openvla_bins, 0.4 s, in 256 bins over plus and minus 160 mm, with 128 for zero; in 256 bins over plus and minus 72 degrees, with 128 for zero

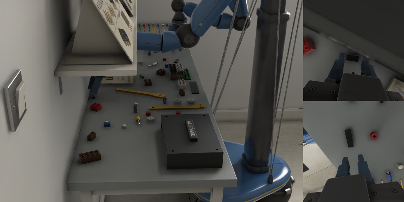R 136 -275 2166, 0 91 42, -97 -10 23, 22. L -245 -50 1741, -32 90 30, -32 -40 86, 40. Base. Camera 1505, -1 -91 -42

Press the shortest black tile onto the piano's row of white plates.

128 128 128 128 128 128 61 128 140 134 128 127 128 109 128 128 128
